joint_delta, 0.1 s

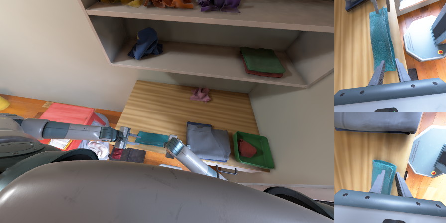R joints 3 10 -60 115 -1 -93 150, 329 39 839, 24 14 -96, -97 0 -24, 36. L joints 31 67 -94 120 -155 30 165, 329 266 842, 22 -42 -88, -97 1 -24, 36. Torso joints 931. Base. Head 10 58. Camera 120 15 1642, 52 9 -85, 17 -98 0

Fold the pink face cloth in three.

R500500494514495488496500 L475508531516502512498500 B500500500
